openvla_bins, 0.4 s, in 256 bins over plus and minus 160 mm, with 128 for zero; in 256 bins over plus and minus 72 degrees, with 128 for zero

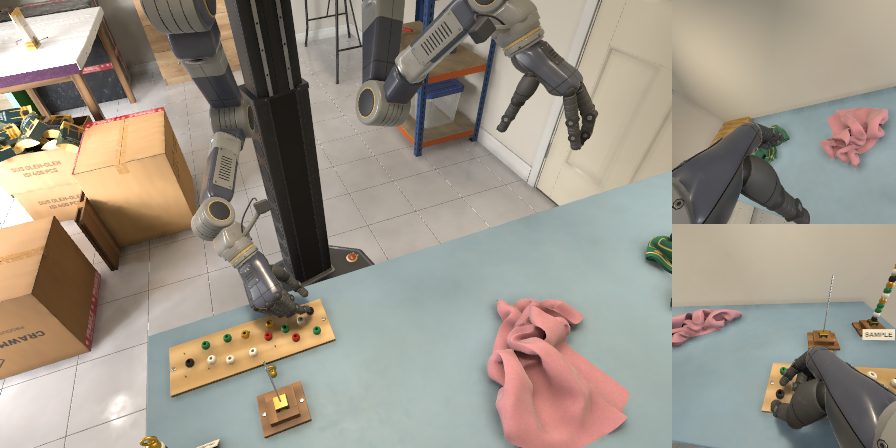R -64 152 779, 69 45 56, 15 68 -72, 12, tips 15 27 124, 15 65 125, 6 44 74, -10 40 66, -22 39 60. L 335 -150 647, 8 78 62, -77 -34 54, 96, tips 15 12 123, 21 -106 124, 4 -106 125, -13 -107 122, -28 -104 102. Base. Camera 1485, -8 -72 -69

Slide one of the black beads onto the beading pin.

131 135 130 128 128 128 31 128 128 128 128 128 128 128 128 128 128 128 128 128 128 128 128 128 128 128 128 128 255 128 128 128 128 128 128 128 128 128 128 128 128 128 128 128 128 128 128
